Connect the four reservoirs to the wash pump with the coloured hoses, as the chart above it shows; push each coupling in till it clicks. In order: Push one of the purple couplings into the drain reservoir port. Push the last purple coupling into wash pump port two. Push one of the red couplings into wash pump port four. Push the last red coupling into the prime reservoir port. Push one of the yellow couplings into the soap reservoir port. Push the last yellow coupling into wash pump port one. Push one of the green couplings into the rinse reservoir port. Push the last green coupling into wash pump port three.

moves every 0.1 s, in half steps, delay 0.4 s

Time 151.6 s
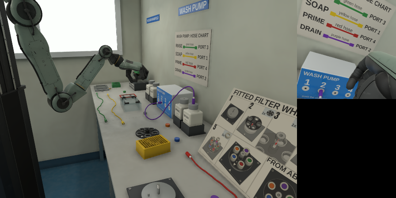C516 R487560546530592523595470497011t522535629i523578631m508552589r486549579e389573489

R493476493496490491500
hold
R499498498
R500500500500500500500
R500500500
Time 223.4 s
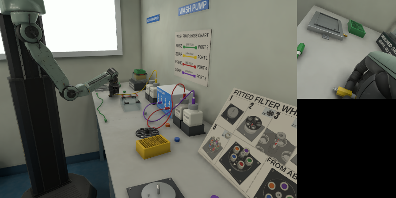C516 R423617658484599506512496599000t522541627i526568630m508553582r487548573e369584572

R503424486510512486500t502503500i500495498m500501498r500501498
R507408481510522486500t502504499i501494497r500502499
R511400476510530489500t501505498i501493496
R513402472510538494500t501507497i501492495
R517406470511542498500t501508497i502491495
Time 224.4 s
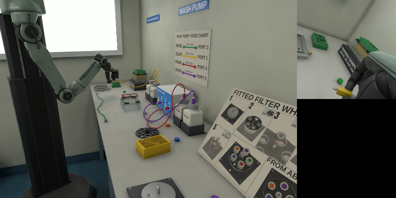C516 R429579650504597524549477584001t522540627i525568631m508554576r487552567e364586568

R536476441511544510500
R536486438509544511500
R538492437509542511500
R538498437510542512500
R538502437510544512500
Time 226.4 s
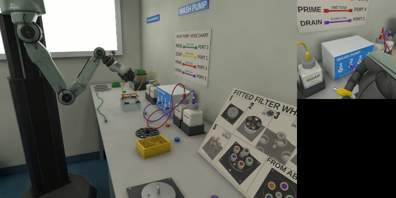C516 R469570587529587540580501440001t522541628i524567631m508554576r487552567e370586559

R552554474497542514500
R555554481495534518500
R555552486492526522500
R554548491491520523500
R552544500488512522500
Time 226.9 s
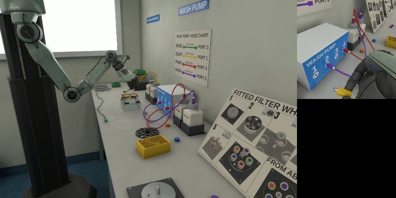C516 R482582575534589530548511413001t522541628i524568631m508554576r487552567e379582560

R547536506490508521500
R535526506492504517500
R523516506496502512500
R509508503497500507500i502488492
R501500502
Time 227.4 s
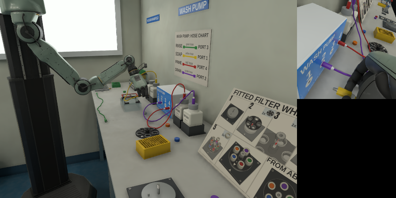C516 R496595572520596517527511405001t522541628i524568631m508554576r487552567e395572565

Rt502509497i502489493
Rt502505499i502493496
R502502499502500499500t501504500i501494497
R506506501502500496500t501504499
R511510502502502492500i501494496
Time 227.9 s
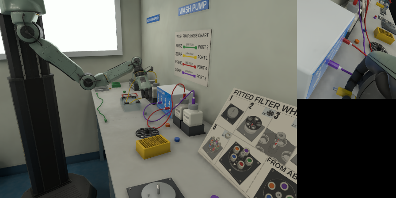C516 R500598573512598514525510404001t522541628i524567631m508554576r487552567e403565568

R517514504504502488500t501505498
R522518505505502485500
R523516506504502488500t501506498i501493496
R523510506502500492500
R518502505t501507498i501492496
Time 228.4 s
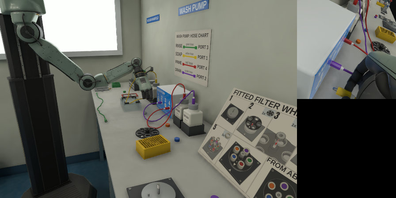C516 R502600573516597515525511404002t523540629i524568631m508554576r487552567e402565568

R511500502t501505499i501494497
R511500502
R510502501
R507500500
R507500503t501506498i501493496
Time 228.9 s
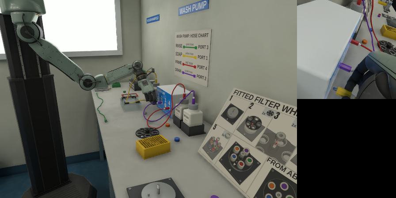C516 R508603575524596517525511404002t523540628i524568631m508554576r487552567e403565568

Rt502507497i502492495
Rt502508497i502491495
Rt502509497i502490494
Rt502510496i502489493
Rt503514494i503485491
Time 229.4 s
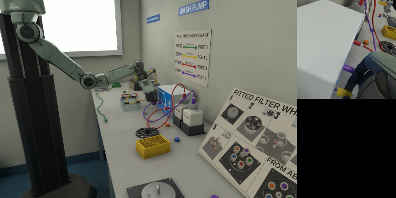C516 R510603575524596517525511404002t522540628i524568631m508554576r487552567e404564568

Rt504519491i504481488
R504498502
Rt504519491
R504498502502502499500i504480487
R507498503503506501500
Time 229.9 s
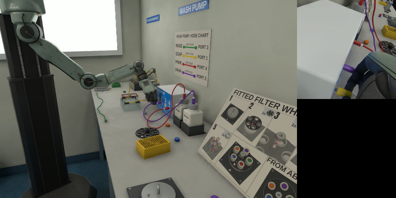C516 R510604575524596517525511404001t522541628i525567631m508554576r487552567e404564568

R509498506501508502500
R513498509501510502500
R516498511503510501500
R521498510
R522498512t504518491i504480488
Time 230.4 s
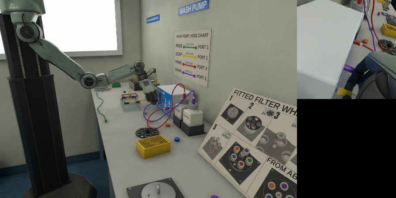C516 R510603575524595517521512403000t522542627i525568631m508554576r487552567e405562568

hold
R515498509
hold
R513494509
hold
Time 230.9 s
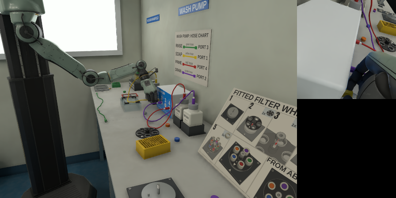C516 R512604576525595517516514402000t520542627i524568631m508554576r487552567e408559569

hold
R509496506
R505498504
R501498502500500500500
R500500500t503513495i503485492
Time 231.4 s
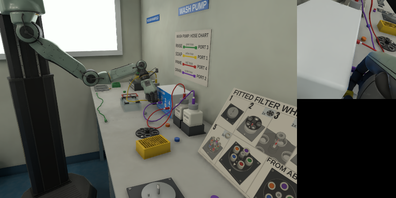C516 R512604576525595517516514402000t520543627i524568631m508554576r487552567e408559570

R500500500t501504498i501495498
R500500500t499500500i500500501
Rt500499500i500500499
Ri500500499
Rt500499499i500500499
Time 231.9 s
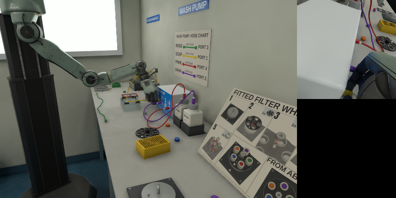C516 R511604576526595518516514402000t521542627i525568631m508554576r487552567e407560569

Rt500497500i500503499
Rt501492500i499509499m500499505r500498504
Rt502492502i499510499m500498508r500499506
Rt502496501i499506499m500498509r500499506
R499498498t501500501m500500507r500499506
R497494495t501503500i500501500m500501506r500498505
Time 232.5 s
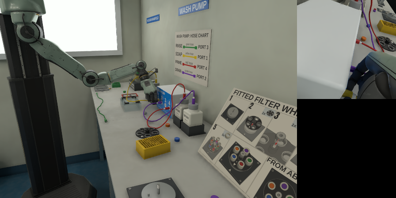C516 R512604576525595517516514402007t520537627i524573631m508554577r487551568e407560569

R493488493r500498505
R483476492t500501500i500500501
R472462490500498500500i500499500
R458450487498492501500i500498500
R446446482496482500500
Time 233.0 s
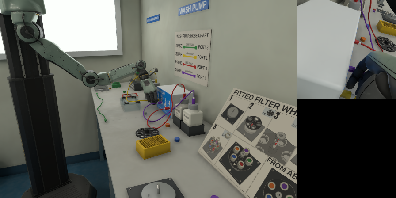C516 R511603575525595517516514402012t522535628i523579630m508553589r487549578e407561569

R440448477491472501500
R437452472488466503500
R433458467486458504500
R428466458484450505500
R426478448483446504500
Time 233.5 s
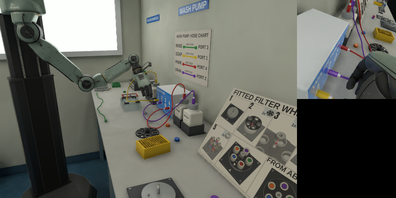C516 R498590571523596517528510405011t522535628i523578630m508553589r487548579e398569566

R426490441483442504500
R426498433482442505500
R428506432482442505500
R430512431482442502500
R431514430482444502500
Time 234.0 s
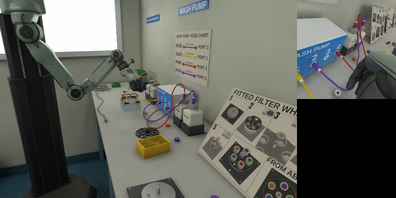C516 R479582558514598511569499428011t522535628i523578630m508553589r487548579e382581556

R430516428482444505500
R431520430482442505500
R434526431483444504500
R435532432483446504500
R439538439483452504500
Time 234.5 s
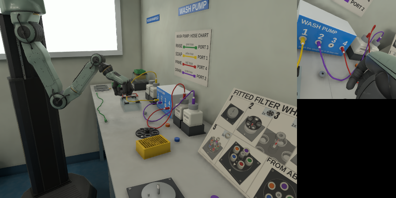C516 R459585538508600499597492475011t522535628i523578630m508553589r487548579e362589545

R448542448488460503500
R462538460492474503500
R477530475494486502500
R488518489497494502500
R495506496
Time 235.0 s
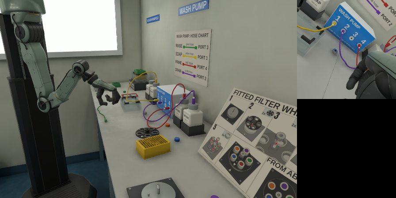C516 R442594521509599488597494524011t522535628i523578630m508553589r487548579e347592542

hold
hold
hold
R499506503
R500512507
R498524511
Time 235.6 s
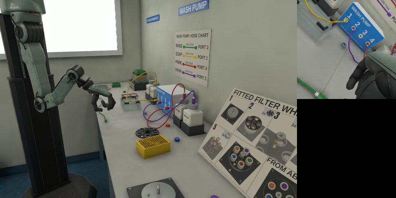C516 R438598517509599487595496531011t522535628i523578630m508553589r487548579e344592542

R496534517
R494544520498500501500
R495548518
R496546512
R498540508
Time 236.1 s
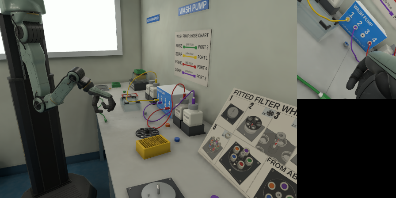C516 R438603520508599486595496530011t522535628i523578630m508553589r487548579e340592544

R499530506
R498522501
R500512500
R500508500
hold
